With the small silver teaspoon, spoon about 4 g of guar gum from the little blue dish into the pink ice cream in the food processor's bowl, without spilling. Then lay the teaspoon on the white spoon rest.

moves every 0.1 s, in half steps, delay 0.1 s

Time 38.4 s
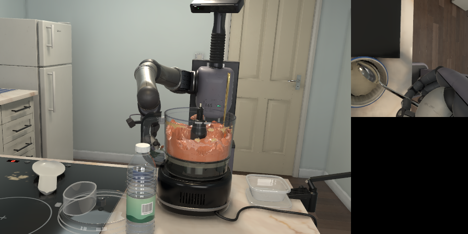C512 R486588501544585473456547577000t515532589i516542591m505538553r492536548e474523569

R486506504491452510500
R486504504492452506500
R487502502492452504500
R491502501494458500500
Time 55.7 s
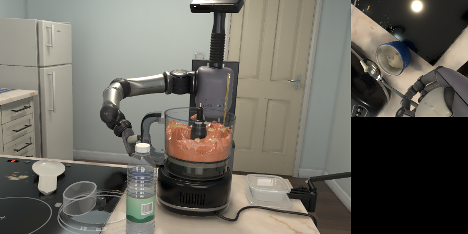C512 R481581505587495452497599484000t515532590i516542591m505538553r492537547e439547606

R533432487478540491500
R535416482482544492500
R536404478485546493500
R535400475488544492500
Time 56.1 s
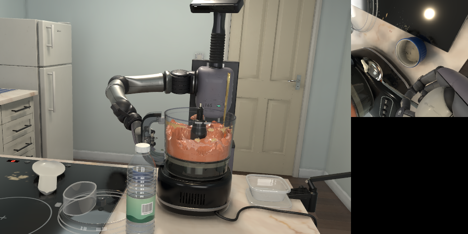C512 R486569502574485434496596473000t515532590i516542591m505538553r492537547e438543610

R536400474490542493500
R540406473492542493500
R546410473494544494500
R557416472495548494500e524492438
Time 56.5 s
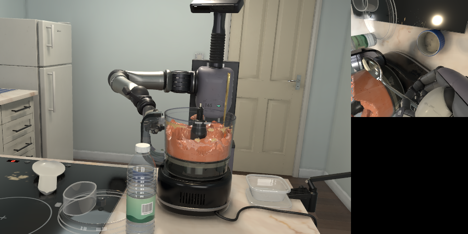C512 R491554497556479420492595470000t515532590i516542591m505538553r492537547e439537606

R567426473497552495500
R577440474499554497500
R583448476499554497500
R589454478499552497500
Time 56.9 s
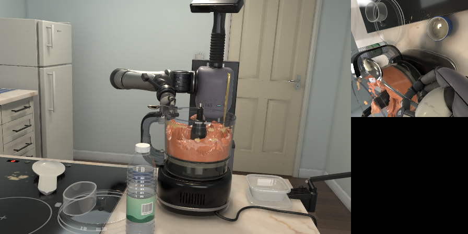C512 R501543492531478408486595472000t515532590i516542591m505538553r492537547e446535592

R591456478501552498500
R591460476503550497500
R588458473503550497500
R582462467506544494500
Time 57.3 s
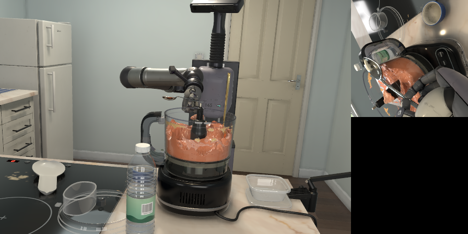C512 R515536488503478403480595478000t515532590i516542591m505538553r492537547e463530574

R571464460512536489500
R559468452518524483500
R545470443525514474500
R531474441527506467500
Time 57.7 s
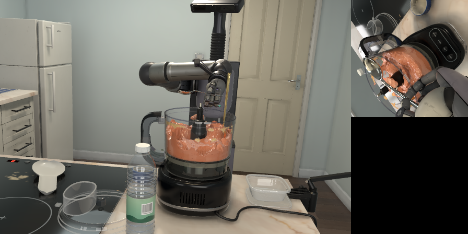C512 R525530481482485403483598488000t515532590i516542591m505538553r492537547e481525565

R519474447525502462500
R511476459520500458500
R503476476514500454500
R497478489513498454500
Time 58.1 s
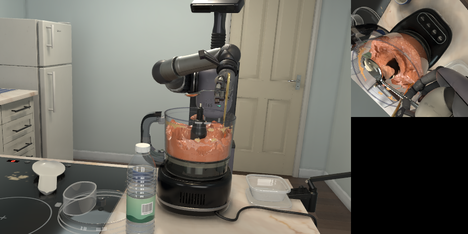C512 R528527472479504402505600503000t515532590i516542591m505538553r492537547e490523563

R493480496509498451500
R490480499509498452500
R490480499507500450500
R490480499507500450500e488514498
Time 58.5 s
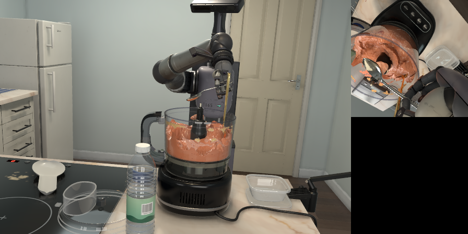C512 R527525471483515403532594509000t515532590i516542591m505538553r492537547e487524563

R490482499507502450500t500507496
R485484500507502450500
R482486498507502452500
R477486499507502452500
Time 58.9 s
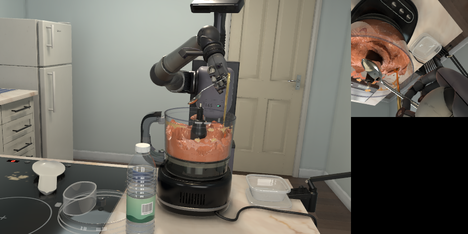C512 R525522470487524404557581513000t515532590i516542591m505538553r492537547e485527563

R475486498507504452500
R473488498507504452500
R473488498505506451500e470512509
R471490497506506449500e465504512
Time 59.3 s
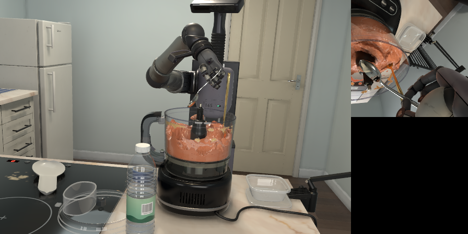C512 R521521470493531405577562514000t515532590i516542591m505538553r492537547e481529564

R471490497506506449500e464504514
R471488497507504450500e470506514
R474490496507504452500e473506512
R476490497506504456500
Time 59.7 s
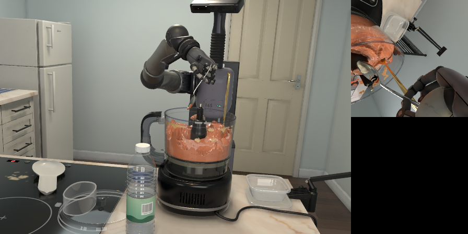C512 R516519469500535406592536513000t514532590i516542591m505538553r492537547e476530566

R478492497504504459500
R484492499504504468500
hold
R497496501
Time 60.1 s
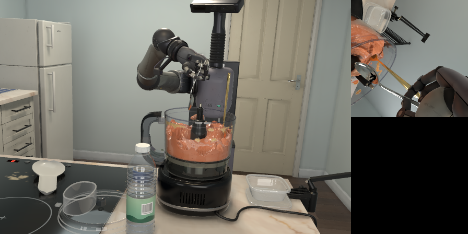C512 R513519468506538408598515512000t514532590i516542591m505538553r492537547e473532567

hold
hold
hold
hold
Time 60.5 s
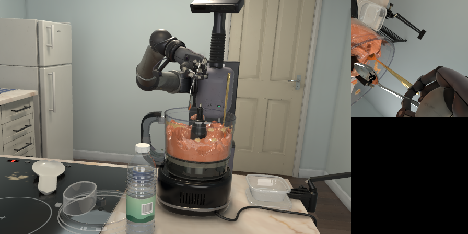C512 R512518468506538408598513512000t514532590i516542591m505538553r492537547e473532567

hold
R505498504
hold
hold
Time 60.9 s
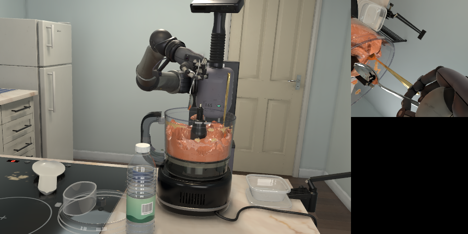C512 R512518468506538408598513512000t514532590i516542591m505538553r492537547e473532567

hold
hold
hold
hold
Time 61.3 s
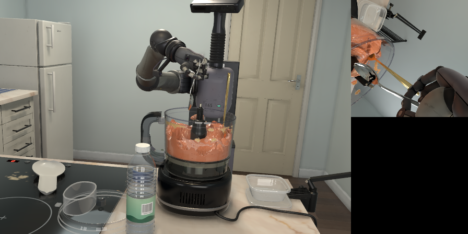C512 R512518468506538408598513512000t514532590i516542591m505538553r492537547e473532568

hold
hold
hold
hold
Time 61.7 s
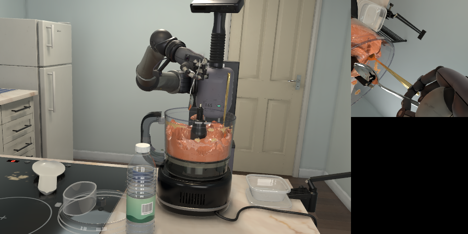C512 R512518468506538408598513512000t514532590i516542591m505538553r492537547e473532568

R508490515501494511500
R512482527502488520500
R517474539503482530500
R518474548505480537500
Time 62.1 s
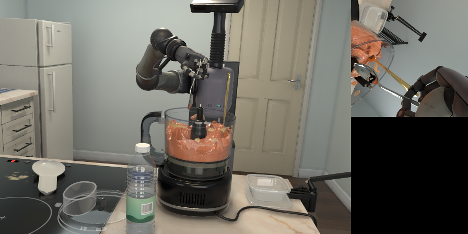C512 R513517471507539408597519516000t514532590i516542591m505538553r492537547e473529568

R516480555504476539500
R513490565502472539500
R507502571501468536500
R502510578500466534500
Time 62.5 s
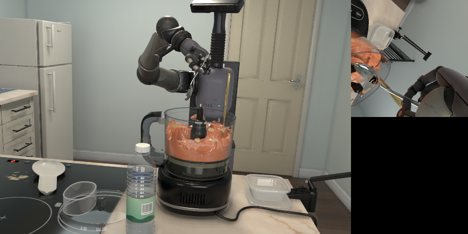C512 R516515479511542410588539529000t514532590i516542591m505538553r492537547e472525569

R497516581500464534500
R497520581500464534500
R494522578500462532500
R492524571501460530500
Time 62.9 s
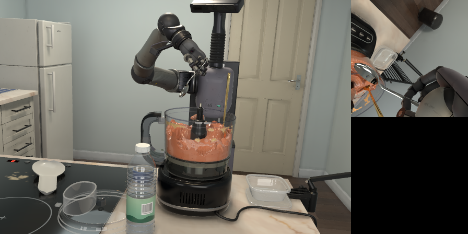C512 R515517492520544413571554544000t514532590i516542591m505538553r492537547e465526573

R484526558500458527500
R477530541498458525500
R467536525500456521500
R460540515498454518500e486504510
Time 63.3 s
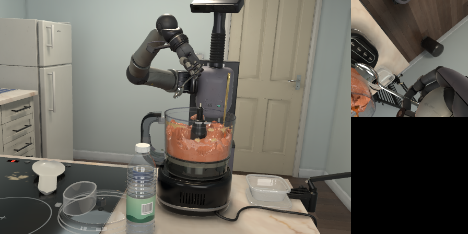C512 R512522502533548419550564558000t514532590i516542591m505538553r492537547e461528576

R458542508499454516500
R456542505497454516500
R456542505497454516500e494498505
R457542503497454516500e497496503
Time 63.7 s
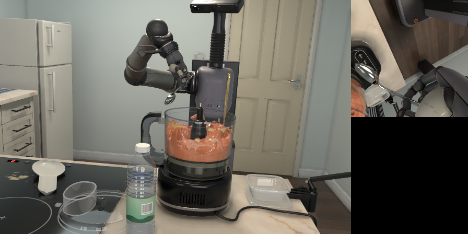C512 R506529503548551429527569567000t514532590i516542591m505538553r492537547e460529577

R457542503499454516500
R457540503499454516500
R457540503497454516500e505494497
R457540503497454516500e504486499
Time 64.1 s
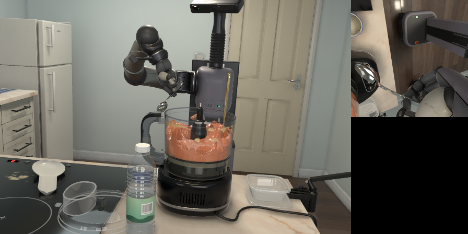C512 R498537504561555443502571571000t514532590i516542591m505538553r492537547e460528577

R456540505496454518500e504480501
R456542505496454518500e506476502
R459542504496452518500e509478499
R459540504497452516500e512478495
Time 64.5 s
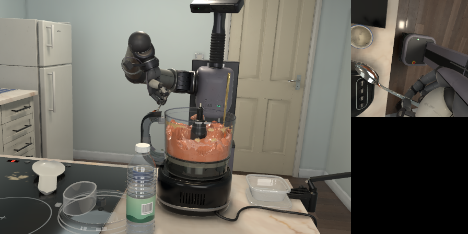C512 R491544505569560459478571567000t514532590i516542591m505538553r492537547e461525577

R460540502497454516500e515482492
R460542500497454516500
R465542499497454516500
R469542499499452516500
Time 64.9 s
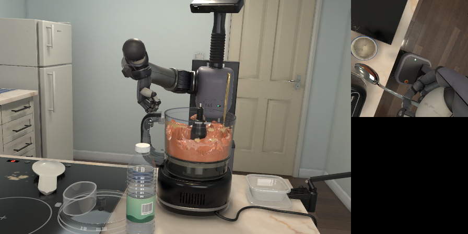C512 R484551505572566477455569556000t514532590i516542591m505538553r492537547e464523575

R471544497500452515500e525502481
R474544496500452515500t502507496i501494497
R474544496500454515500
R476544497500454515500
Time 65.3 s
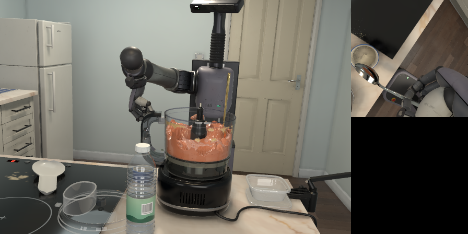C512 R479559505570572496436565541000t515532590i517542591m505538553r492537547e468524572

R476544497500454515500
R476544497500452515500i500493496
R478544495500452515500
R478542497500454515500
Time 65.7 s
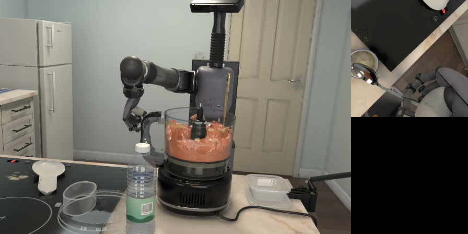C512 R475567505563577514423559522000t515532590i517542592m505538553r492537547e472526569

R480540496500458513500
R482534498498464512500
R488522498499476508500
hold
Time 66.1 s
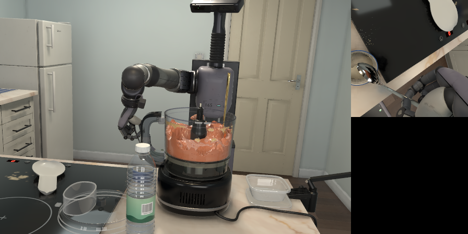C512 R471574504552581528416553503000t515532590i516542592m505538553r492537547e473528568

hold
hold
hold
hold
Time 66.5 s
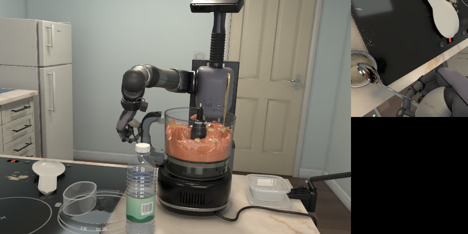C512 R470575504550581529415552500000t515532590i516542592m505538553r492537547e473529568

hold
R502510501500496506500
R501524498502492513500
R501538496504490520500
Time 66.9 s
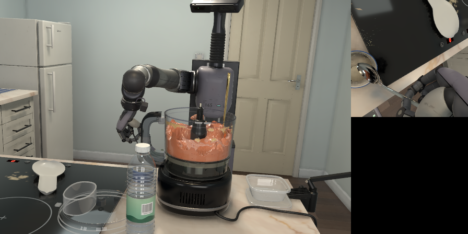C512 R470576504549582530414551500000t515532590i516542592m505538553r492537547e473529568

R502542494505490523500
R502540494505492518500
R503534497503494511500
R504528501501494504500
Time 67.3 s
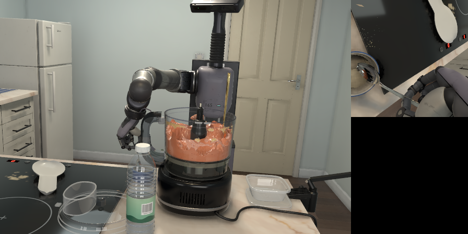C512 R470583503538586535409541496000t515532590i516542592m505538553r492537547e477532565

R505520504497490501500
R507514504495484496500
R508510502490478493500
R508510501487474489500
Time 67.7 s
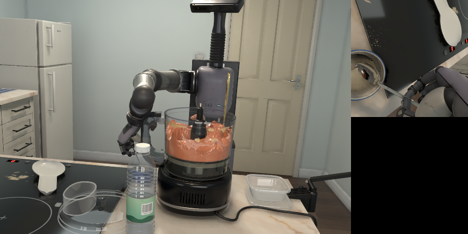C512 R470586503535586536409541490000t515532589i516542592m505538553r492537547e474533567

R507510498483474486500
R507510498486478485500t502506498i502492495
R509508499490484484500
R511506499495490484500
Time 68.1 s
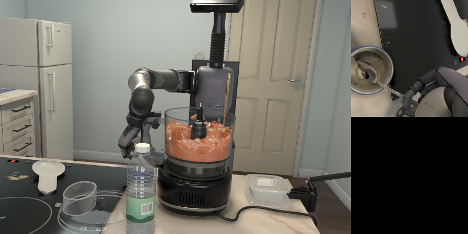C512 R471588503537587534415546474000t515532590i516542591m505537553r492537547e468532570

R510504501499496483500
R508502502502502480500
R506502506503508476500
R506500508505514472500
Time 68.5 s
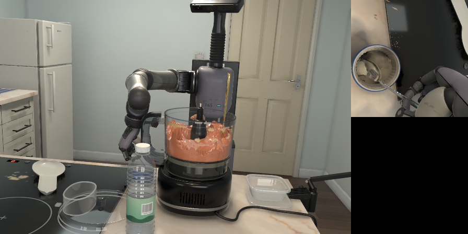C512 R472589503545583534421555472000t516531590i516542591m505537553r492537547e467534571

R505500512502522467500
R504500514498526466500t501507496
R501500515492530466500
R501498515487532469500
